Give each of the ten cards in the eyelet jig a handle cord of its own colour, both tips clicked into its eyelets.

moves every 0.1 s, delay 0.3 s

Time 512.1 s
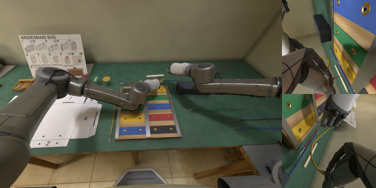C548 R551608392517551584402500520000t518542622i520558622m507549568r489546560e634558295 L512621379484547587402500482000t518458623i520443624m507451567r489453560e412571326 E498549

R499499499 L499499499
hold
hold
hold
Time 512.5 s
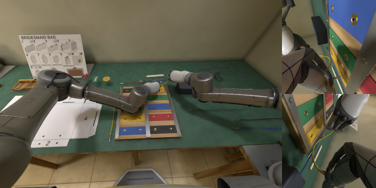C548 R551612390517549586402500520000t518542622i520558622m507549568r489546560e635563293 L513623378484549586402499482000t518458623i520443624m507451567r489453560e412573326 E498549

hold
R498499500
hold
hold
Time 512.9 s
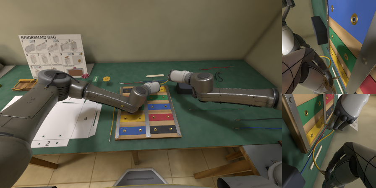C548 R552612390517549586402500520000t518542622i520558622m507549568r489546560e635562293 L512623378484549586402499482000t518458623i520443624m507451567r489453560e412573326 E498549

hold
hold
L501500497
L502501496
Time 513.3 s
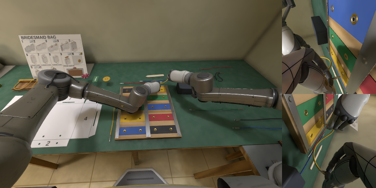C548 R551612390517549586402500520000t518542622i520558622m507549568r489546560e635563293 L512623378484549586402499482000t518458623i520443624m507451567r489453560e412573326 E498549

L501502497
L500502498
L500503498
L499503499
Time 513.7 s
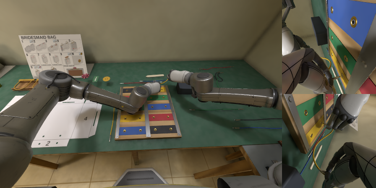C548 R551612390517549586402500520000t518542622i520558622m507549568r489546560e635563293 L513624377484548586402499482000t518458623i520443624m507451567r489453560e413574326 E498549

L499503498
L498503497
L498502496
L498501497
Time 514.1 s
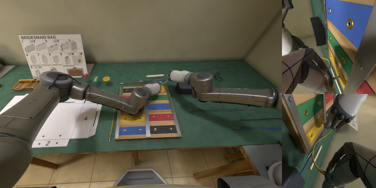C548 R551612390517549586402500520000t518542622i520558622m507549568r489546560e635563293 L513625377484548586402499482000t518458623i520443624m507451567r489453560e413575325 E498549

L498501498
hold
Lt502489495i501508496
L499500499
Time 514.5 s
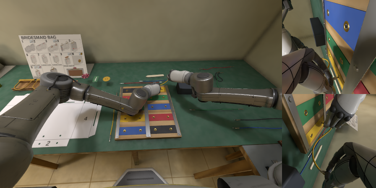C548 R551612390517549586402500520000t518542622i520558622m507549568r489546560e635563293 L513626376484548586402499482000t518458623i520442624m507451567r489453560e413576325 E498549

hold
hold
Lt503487494i502511494m500500501r500501500
Lt504478488i504520487m500501502r500501501
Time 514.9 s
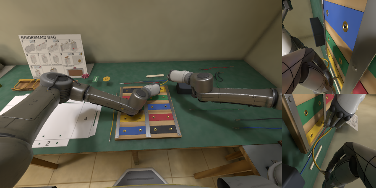C548 R551612390517549586402500520000t518542622i520558622m507549568r489546560e635563293 L513626376484549586402499482000t518458622i519442624m507451567r489453560e413576325 E498549

L499499500t505471483i506526481
Lt505470483m499500500
L499500500t504470483i507528479r500500499
L499501499t504470483m500499499
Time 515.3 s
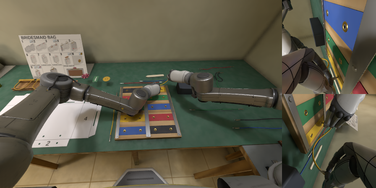C548 R551612390517549586402500520000t518542622i520558622m507549568r489546560e635563293 L513626376484549586402499482000t518458622i519442624m507452569r489454561e413576325 E498549

L499503499t504470483
L499505499t504470482i507528478
L499508498t504470482
L499509498t504470482
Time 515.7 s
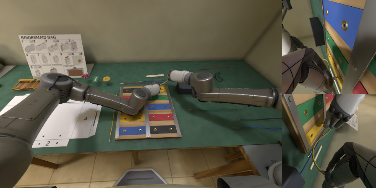C548 R551612390517549586402500520000t518542622i520558622m507549568r489546560e635563293 L513627377484548586402499482000t518457623i519443624m507451568r489454560e413576325 E498549

L498510499t504470482
L499508499t504470482
Lt504470482
Lt504470482
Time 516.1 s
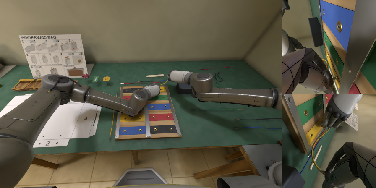C548 R551612390517549586402500520000t518542622i520558622m507549568r489546560e635563294 L513628377484548586402500482000t518457623i519443624m507451568r489454560e413578325 E498549

Lt504469482
R500499500 Lt504469482
Lt504469482
Lt504469482
L498507500t503476488i505522485
L498506500t501491497i502508496
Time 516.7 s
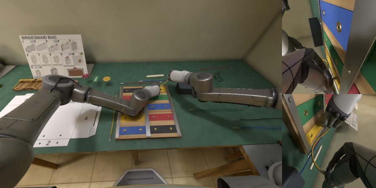C548 R552612390517549586402500520000t518542622i520558622m507549568r489546560e635563294 L513628377484548586402500482000t518457623i519443624m507451568r489454560e413578325 E498549

Rt503507497 L498505500t500501500i500499500
Rt503507497 L498503499
R497499498t503507497 L499498498t500501500i499499500e501497501
R490500493t503507497e497501504 L498493492t500501500i500498500e500494502
R482502487t503507497e494506507 L496488486t499504500i499497500
R473505482501500500500t503508497e491511510 L485485488t499506500i499493500m500501503r500501503
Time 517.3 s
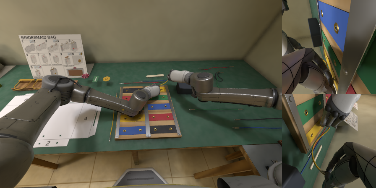C548 R552612390517549586402500520000t518542622i520558622m507549568r489546560e635562293 L513629376484549586402499482000t518459623i520442624m507451568r489454560e413578324 E498549

R468508479t503508497e488513513 L473482495t499508500i499491500m500502507r500501506
R468513481t503508497 L465482502500500499500t499510500i499490500m500500506r500501506
R473518484t503508497 L464483504t499511500i499490500m500500507r500501506
R482520489t503508497 L469487504i499492500m500500506r500501505
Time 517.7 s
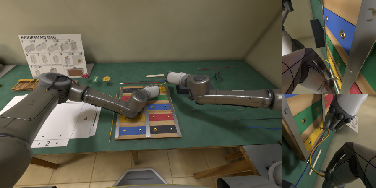C548 R545614386517548586402500520000t518542622i520558622m507549568r489546560e633564296 L510625372484549586402499482001t518462623i519438624m507451568r489454561e410575325 E498549

R489517493t503508497 L478489502r500501504
R495510496t503508497 L488493501e491492497
Rt503508497 L495497500501499500500e498496500
Rt503508497
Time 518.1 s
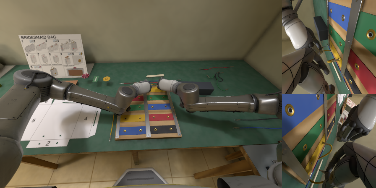C548 R534621379517548586402500520000t518542622i520558622m507549568r489546560e628574300 L496618374484549586402500482020t516474623i517425624m507453579r489456570e395568320 E498549

Rt503508497
Rt503508497
Rt503508497
Rt504508497 L500500499
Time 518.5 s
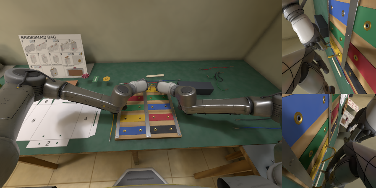C548 R533623379517548586402500520000t518542622i520558622m507549568r489546560e627575300 L494617374484548586402500481021t515475623i517424624m507453580r489456571e394567320 E498549

Rt504508497
Rt504508497
Rt504508497
Rt504508497
Rt504508497
R499501500t504508497
R497504501t504508497
R497506501t504508497
R498505500t504508497
R499504498t504508497
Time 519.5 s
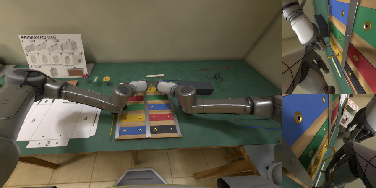C548 R533623379517548586402500520000t518542622i520558622m507549568r489546560e627575300 L494617374484548586402500481021t515475623i517424624m507453580r489456571e394567320 E498549

R499503496t504508497
R499502494t504508497
R500501494t504508497
R500501495t504508497
